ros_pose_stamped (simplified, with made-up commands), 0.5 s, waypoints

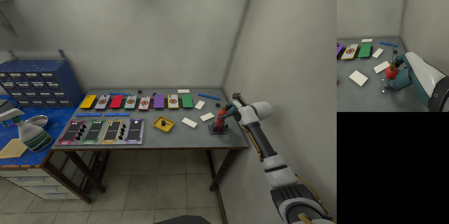R 568 -438 135, 33 43 -84, 79 -61 0, 34, tips 15 22 124, 24 70 125, 6 72 125, -10 40 62, -21 39 56. Base. Head -13 42. Camera 83 -23 682, 71 -16 -69, -22 -98 0
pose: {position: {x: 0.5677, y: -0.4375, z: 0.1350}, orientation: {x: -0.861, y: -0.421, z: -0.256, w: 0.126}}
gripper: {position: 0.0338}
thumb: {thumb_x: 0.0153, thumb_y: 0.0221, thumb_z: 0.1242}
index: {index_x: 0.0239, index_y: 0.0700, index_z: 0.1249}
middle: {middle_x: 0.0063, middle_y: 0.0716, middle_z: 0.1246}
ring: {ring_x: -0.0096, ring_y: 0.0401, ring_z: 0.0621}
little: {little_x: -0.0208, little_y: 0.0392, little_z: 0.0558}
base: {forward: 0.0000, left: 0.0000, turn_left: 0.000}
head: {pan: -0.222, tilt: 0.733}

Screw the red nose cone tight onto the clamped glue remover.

pose: {position: {x: 0.5682, y: -0.4379, z: 0.1351}, orientation: {x: -0.915, y: -0.283, z: -0.272, w: 0.086}}
gripper: {position: 0.0187}
thumb: {thumb_x: 0.0161, thumb_y: 0.0463, thumb_z: 0.1177}
index: {index_x: 0.0230, index_y: 0.0608, index_z: 0.1227}
middle: {middle_x: 0.0062, middle_y: 0.0594, middle_z: 0.1208}
ring: {ring_x: -0.0095, ring_y: 0.0406, ring_z: 0.0579}
little: {little_x: -0.0206, little_y: 0.0395, little_z: 0.0528}
base: {forward: 0.0000, left: -0.0001, turn_left: 0.000}
